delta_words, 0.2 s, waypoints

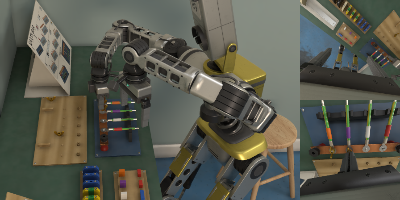R -148 1073 1448, 0 100 0, 30 0 -96, 3. L -13 840 1108, 0 100 0, -54 0 84, 110. Base. Camera 1152, 2 58 81, 100 -4 0

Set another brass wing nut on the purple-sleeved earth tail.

R left 1 down 9 close 3 L left 1 away 1 B500500500
